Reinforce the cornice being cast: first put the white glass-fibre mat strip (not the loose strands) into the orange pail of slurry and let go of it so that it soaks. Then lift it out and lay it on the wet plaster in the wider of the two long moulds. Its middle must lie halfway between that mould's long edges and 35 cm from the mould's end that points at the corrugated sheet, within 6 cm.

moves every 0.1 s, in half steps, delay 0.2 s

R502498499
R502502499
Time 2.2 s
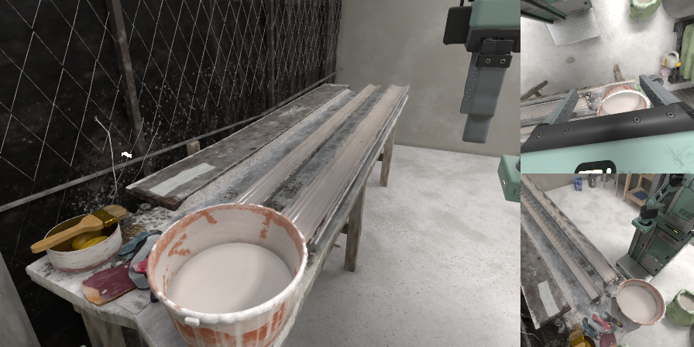C525 R560532344500600500454500411110e627473396

R502510499e500510500
R502520499e500522500
R502530499e500536500
R502540499e500542500
R500550500e500544500
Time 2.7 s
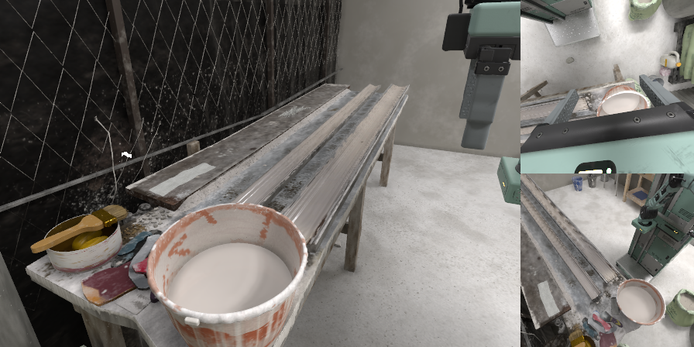C525 R560534344500600500454500411110e627475396

R500552500e500542500
R502546499e500542500
R503542501e500542500
R503542501e500542500
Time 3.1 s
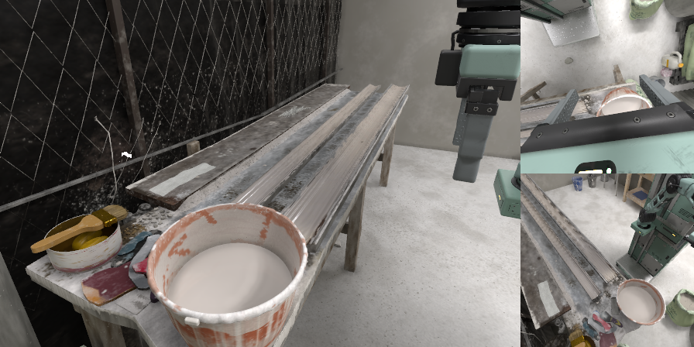C525 R560544344500600500454500411110e627483396

R502542499e500542500
R502540499e500542500
R502542499e500544500
R502544499e500544500
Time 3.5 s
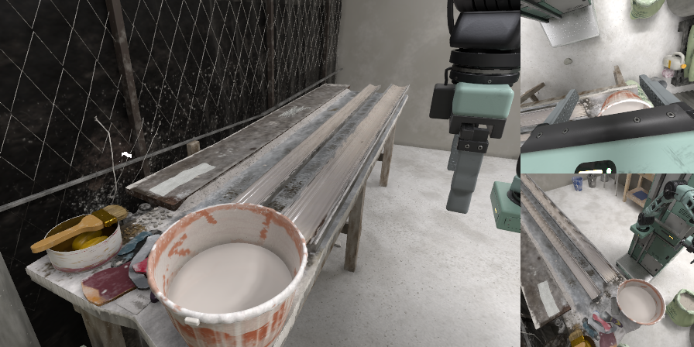C525 R560553344500600500454500411110e627492396

R502542499e500544500
R500540500e500544500
R500542500e500544500
R502542499e500542500
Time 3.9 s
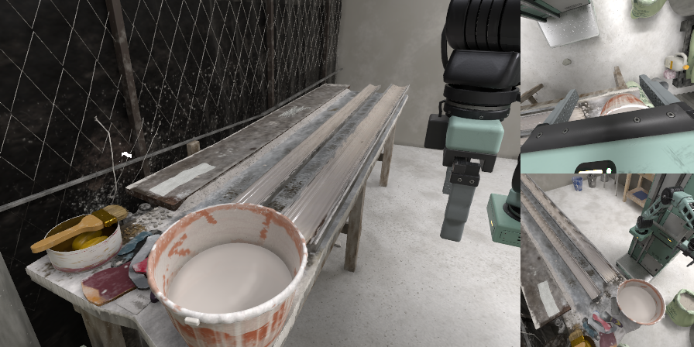C525 R560562344500600500454500411110e627501396

R502542499e500542500
R502540499e500542500
R501540502e500542500
R503540501e500542500
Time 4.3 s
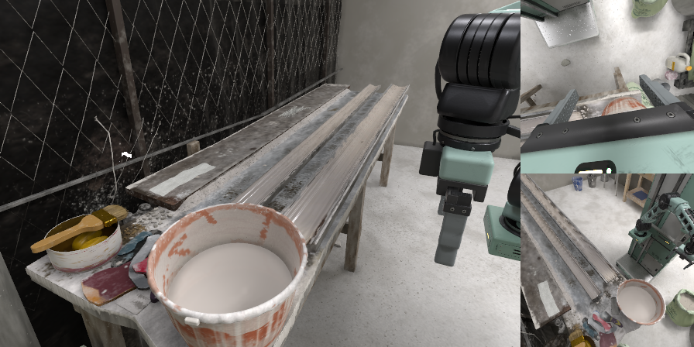C525 R560571344500600500454500411110e627510396

R502540499e500542500
R502540499e500542500
R500534500e500542500
R500524500e500540500
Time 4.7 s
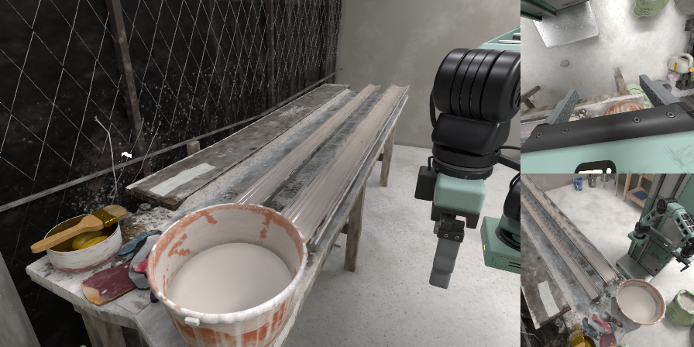C525 R560580344500600500454500411110e627519396

R502514499e500524500
hold
hold
hold
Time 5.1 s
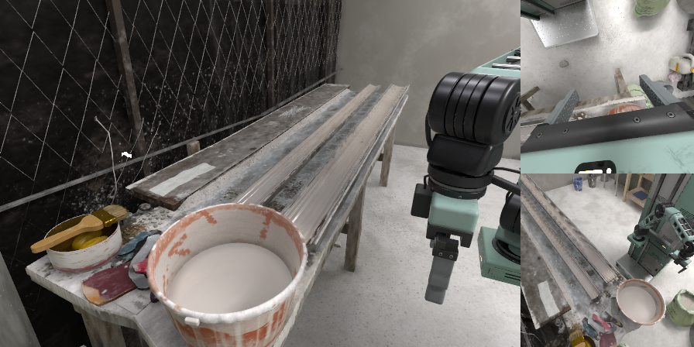C525 R560585344500600500454500411110e627526396

hold
R495504534501510506496
R489508570503520512491
R484512599503528517500
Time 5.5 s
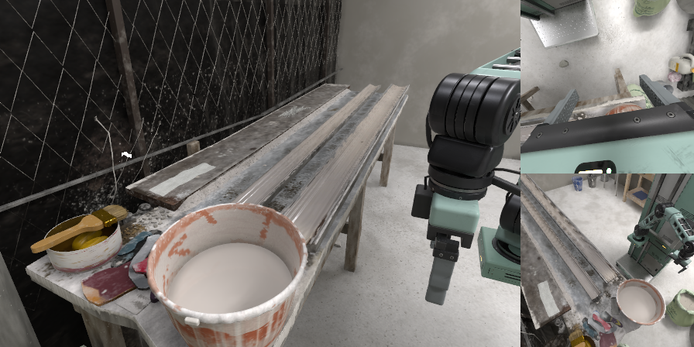C525 R560586345500600500453500412110e627526396

R479514607503530520486
R478516608501532521500
R475516605499534522496
R472516600498534523500
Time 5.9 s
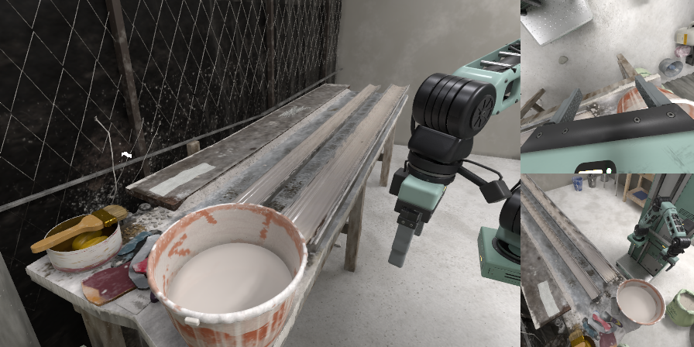C525 R556588365488599503437495422096e635522404

R471516593493532523495
R468518586490532522500
R467518579488532522495
R465520573485530521500
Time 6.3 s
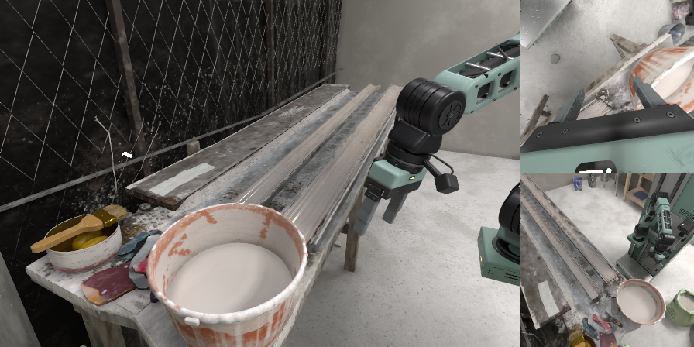C525 R550592385473596504422481440087e643519412

R464520572482530521496
R463520565481530519500
R462520561480528517495
R459520556477528516500
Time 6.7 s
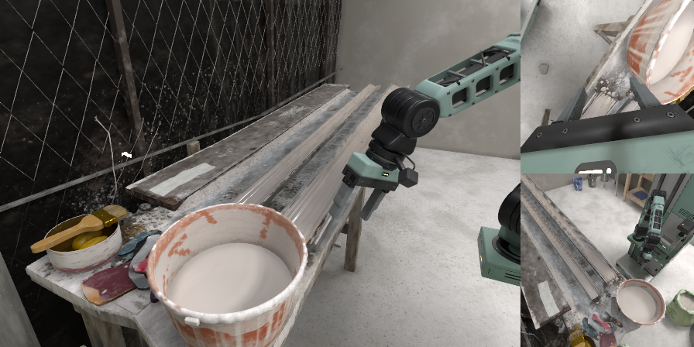C525 R542597401460592500415463462078e646518415

R460522553476528518496
R458522547475526516500
R456522544473526514496
R454522540472524512500
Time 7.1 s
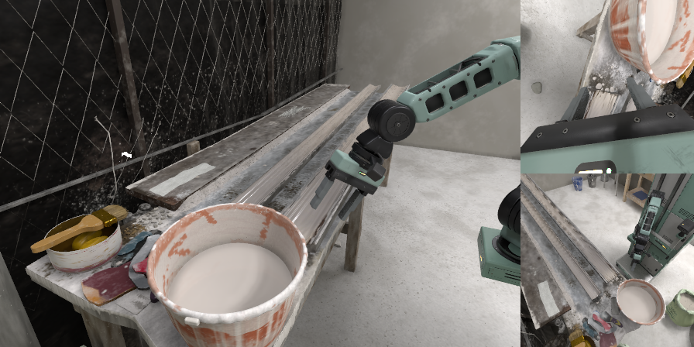C525 R534601412449586494415449486069e643519417

R455522537471524513496
R454522536470524512500
R453522531469524510496
R453522527469522510500
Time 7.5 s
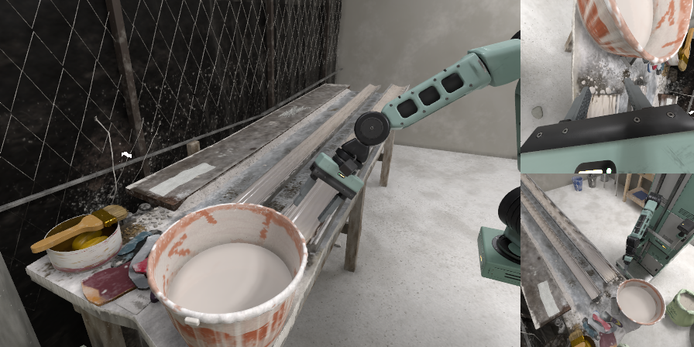C525 R524606420440579487420441513061e635520419

R451524523468522508496
R452524521466520507500
R451522519466520507496
R449522517466520507500e452528537
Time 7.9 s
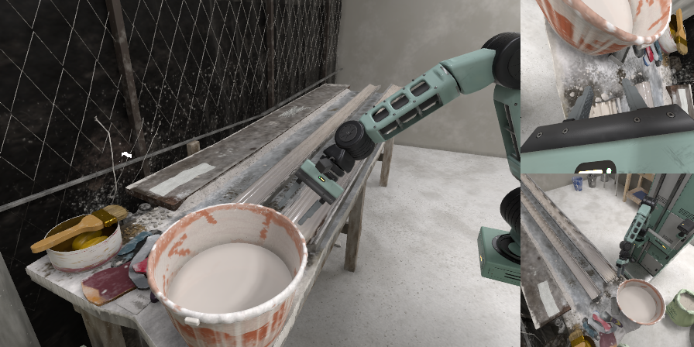C525 R514612426433572480427443539053e626524426

R447524514464520506497e450532533
R447524509463518504500
R449524508464518503496
R448524507463518502500
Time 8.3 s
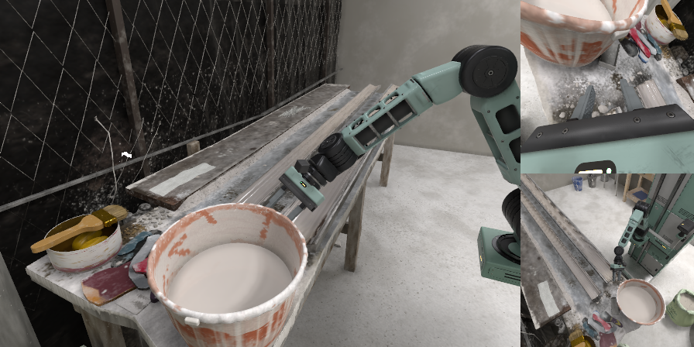C525 R503617430428563473436454562046e615530433

R447524505463516502496
R446524503463516502500
R445526499465516501497
R445526499465516501500
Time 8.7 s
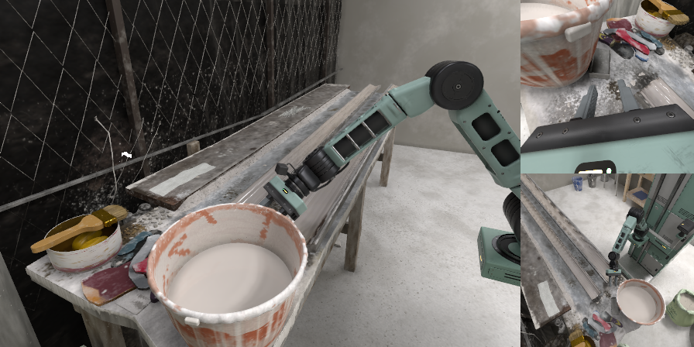C525 R491622431424555466445472579038e605538440

R448524497465514501500
R458518498471512499500
R470512497480508498500
R485504498488506500500
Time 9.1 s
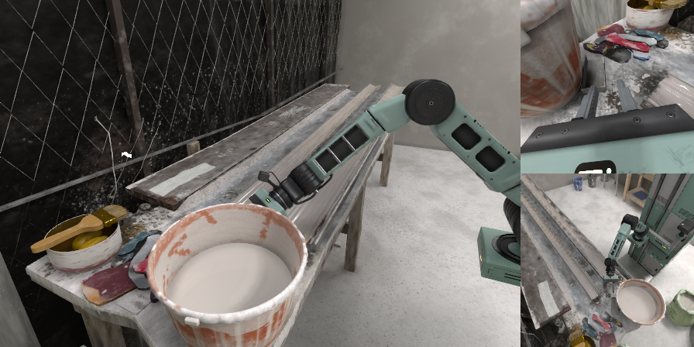C525 R480628431420546462454494589035e595548445

R494502499
hold
hold
hold
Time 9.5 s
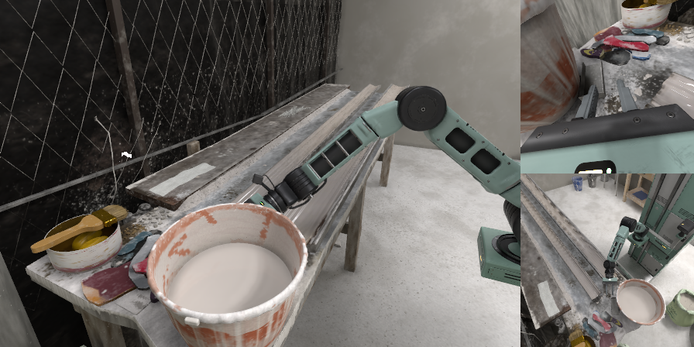C525 R477629431419544461457500590035e592552447

hold
hold
R503496498
hold
hold
R502496499
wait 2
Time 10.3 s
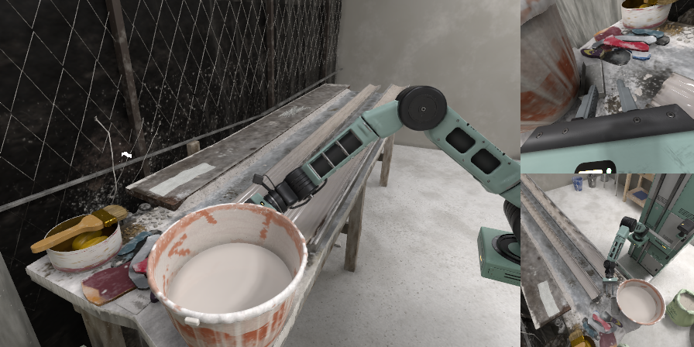C525 R477629430419544462457500590035e593552447

R491510485500500500496
R480522472500500500494
R476526468
R480522475
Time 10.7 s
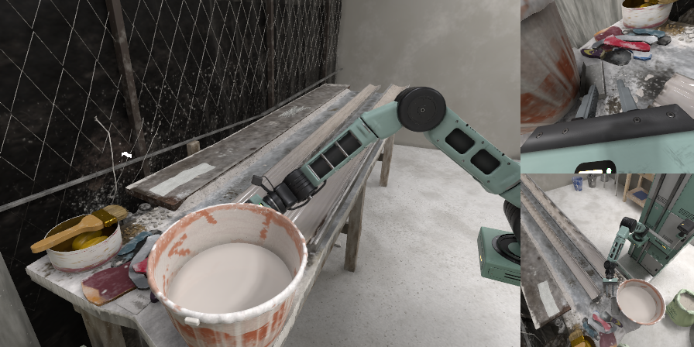C525 R476631429419544461457500590035e592553446

R482518483501502502500
R485514488
R486512490
R486512492
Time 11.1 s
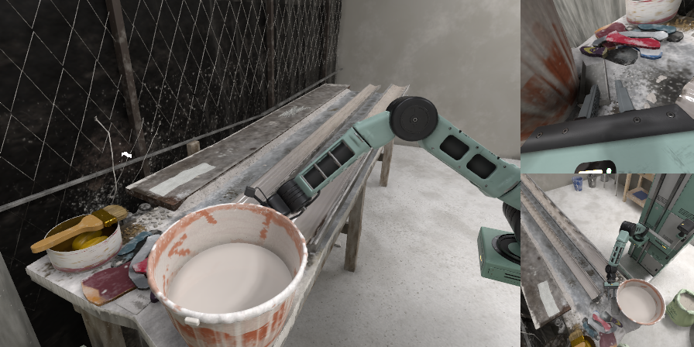C525 R471636424418544462458500591029e587557445

hold
hold
hold
R501500497500500500482
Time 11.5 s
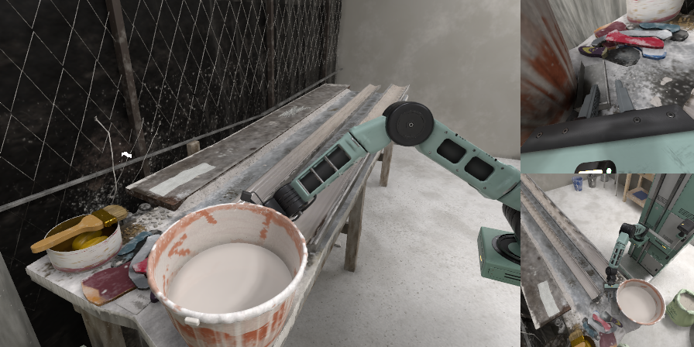C525 R469637423418543462458500591029e585560444

R501498497502500499471
R502496499
R502496499500500500500
hold
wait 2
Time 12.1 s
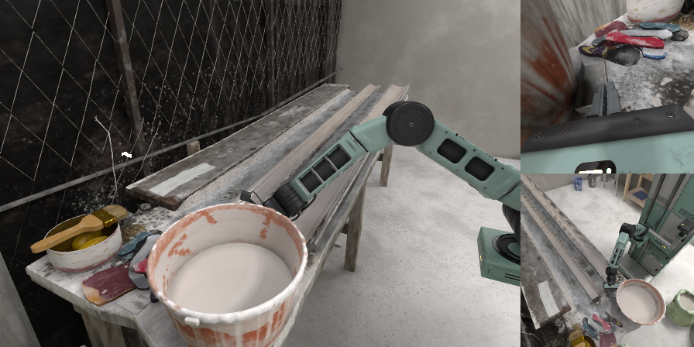C525 R469637423418544462458500591003e585560444

hold
R502494499
R502490499
R500486500
R500486500
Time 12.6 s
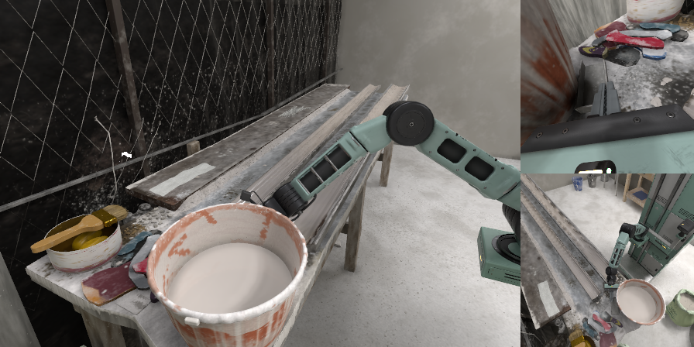C525 R469637423418544462458500591002e585560444

hold
hold
hold
R500478523506502501500
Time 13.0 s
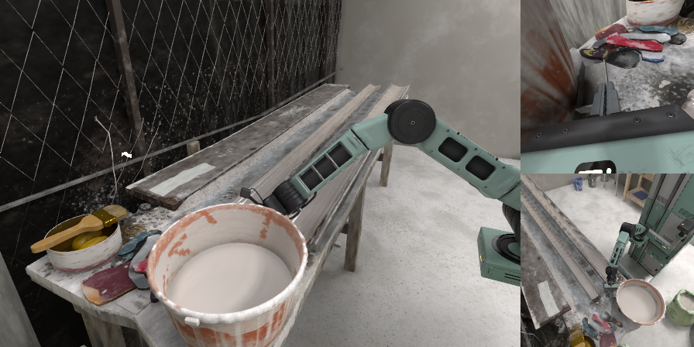C525 R469635423418544462458500591002e586559444

R497460549513502502500
R497452570518504503500
R497460575524504504500
R498462584529506505500
R501470589534508505500
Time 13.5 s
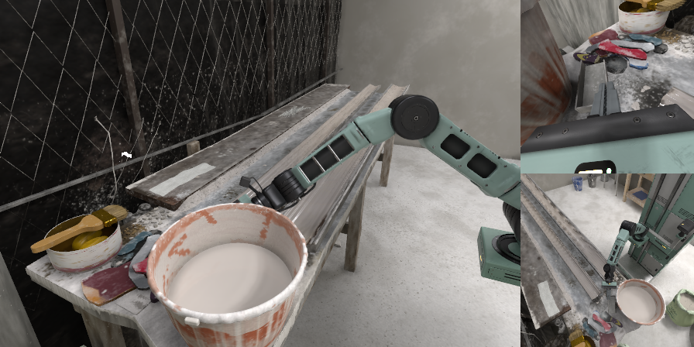C525 R468629432418546467459493591002e588556445

R501472596536510506500
R501472593536508506500e509490499
R503472592536508506500
R503472592539508506500
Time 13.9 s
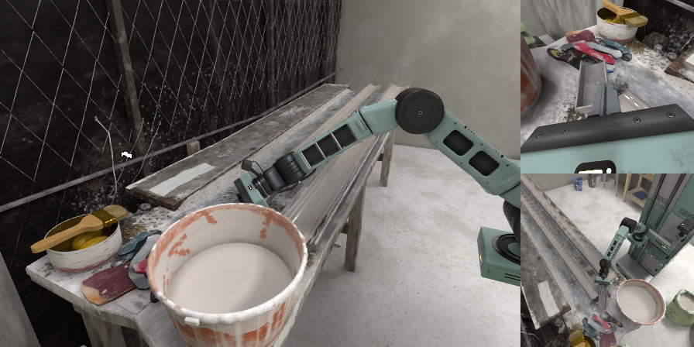C525 R468623450414548482465470589002e591553446

R501472596539508506500
R501472593536508506500
R501474593536508506500
R501474596536508506500
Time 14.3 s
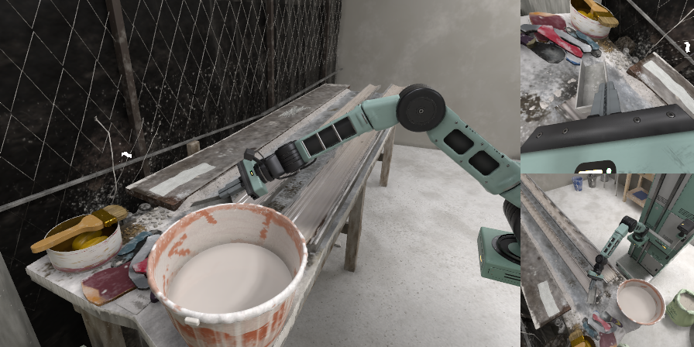C525 R468618470412547500471446579002e593552447

R498478595536508506500
R498482595536508506500
R496486592535508507500
R495488588530508507500
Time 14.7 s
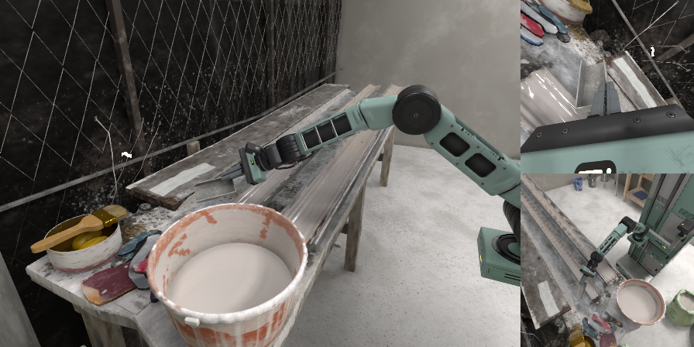C525 R468613490411542516477426564002e591554448

R495492588529508505500
R495496588529506505500
R494498589529506505500
R495500590529508505500
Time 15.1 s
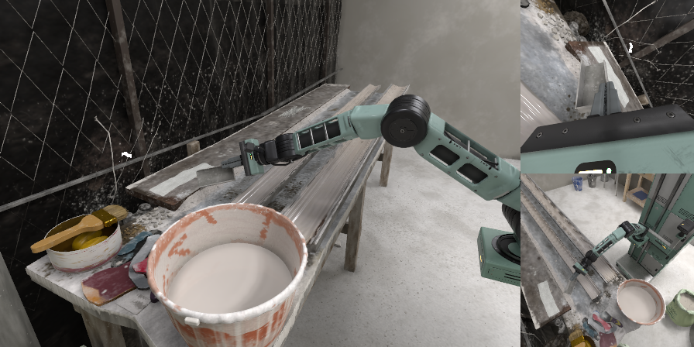C525 R467611509410533529483413546002e586561447

R493502591531508504500
R493502591529506505500
R493502591529506505500
R494502589529506505500
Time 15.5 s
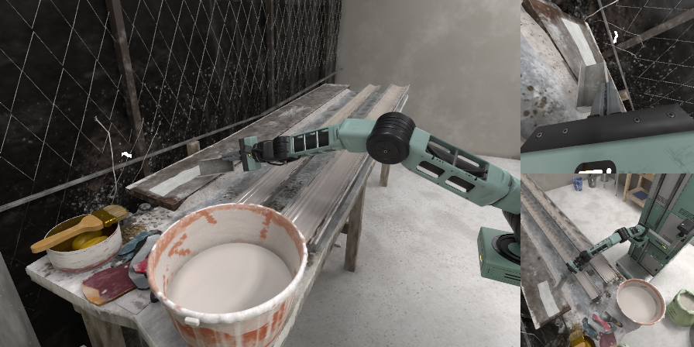C525 R465612528411523540487405527002e580574452

R494502574525506506500
R497500556519504505500
R498498532
hold
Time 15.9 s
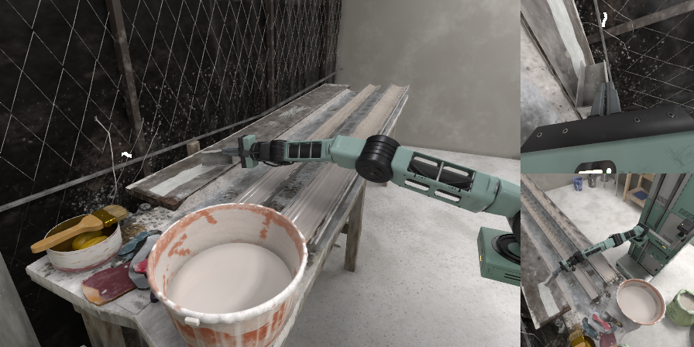C525 R463613546412512546491401509002e578592463

hold
hold
hold
R496512500501502502500
R492526503501504502500
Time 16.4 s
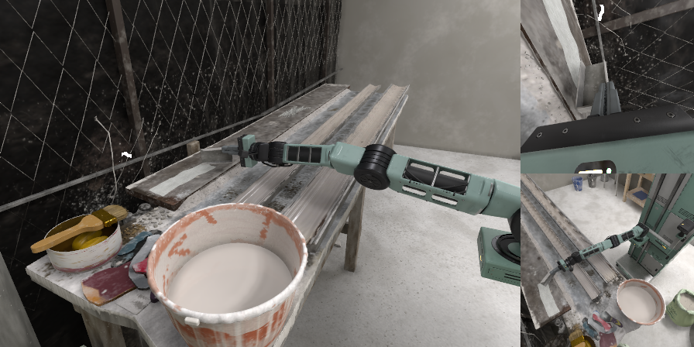C525 R463613550412509548492400504002e580599468

R492530503
R496518500
R499514498
R502512499
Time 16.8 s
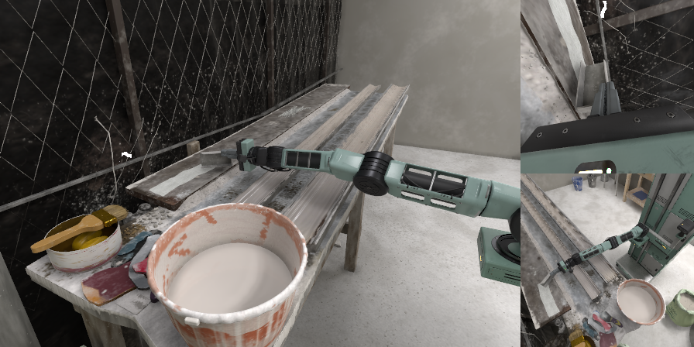C525 R461618550413508549493400504002e580606470

R501506497
hold
hold
hold
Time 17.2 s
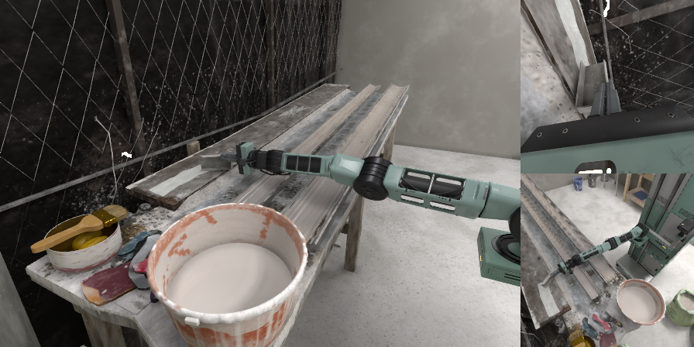C525 R461620550413508549493400504002e581610471

hold
hold
hold
hold
hold
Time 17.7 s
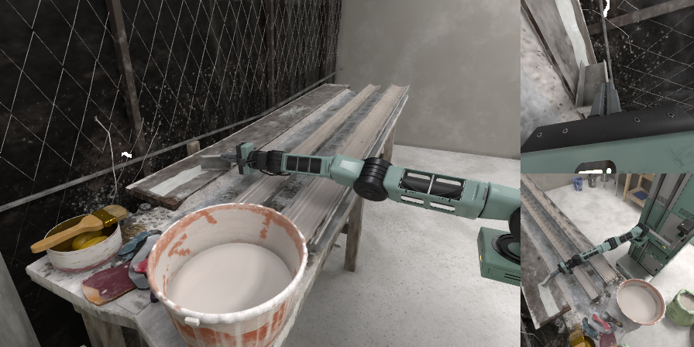C525 R461620551413508549493400504002e581611472

hold
hold
hold
hold
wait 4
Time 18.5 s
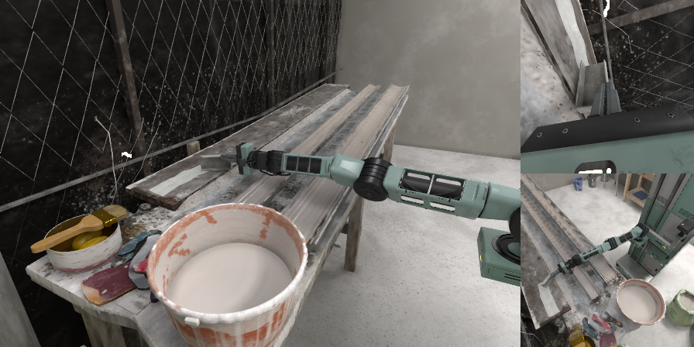C525 R461620551413508549493400504002e581611472

hold
hold
hold
hold
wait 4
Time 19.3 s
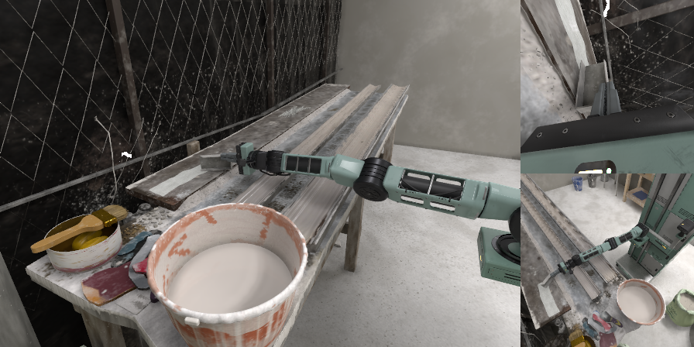C525 R461621551413508549493400504002e581611472

hold
hold
hold
hold
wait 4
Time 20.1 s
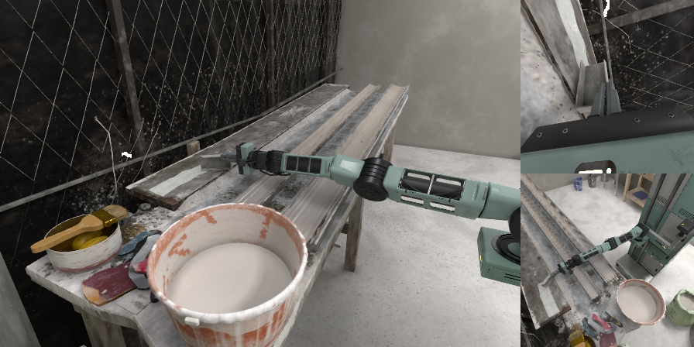C525 R461621551413508549493400504002e581611472

hold
hold
hold
hold
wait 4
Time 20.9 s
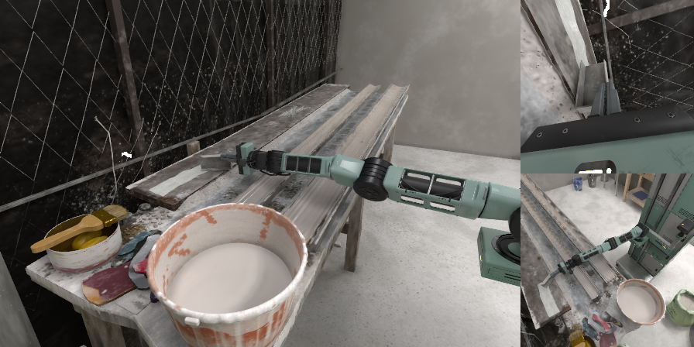C525 R461621551413508549493400504002e581611472

hold
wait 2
R502498496499500498500
R503500498500500496500
R508500497
